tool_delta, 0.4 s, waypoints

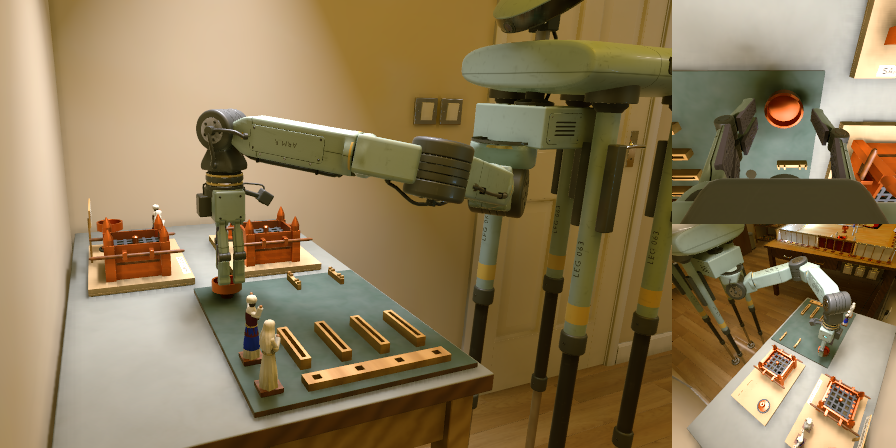R -187 317 890, 0 100 0, -40 0 91, 70. Base. Camera 383, 1 25 97, 100 -3 0

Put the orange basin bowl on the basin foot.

R500500524500500500500 B500500500
